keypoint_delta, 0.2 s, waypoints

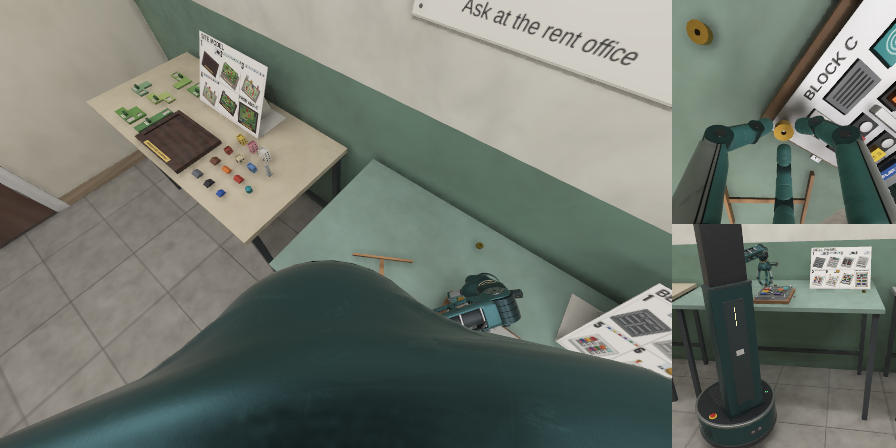R 398 789 149, -1 100 -1, -57 -1 -82, 31, tips 0 -24 153, 21 12 152, -20 12 152. Base. Head -7 62. Camera 1707, 0 88 47, 100 0 0

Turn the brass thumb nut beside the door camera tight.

R501499499476500511525501493t500501499i500500500m500500500 B500500500
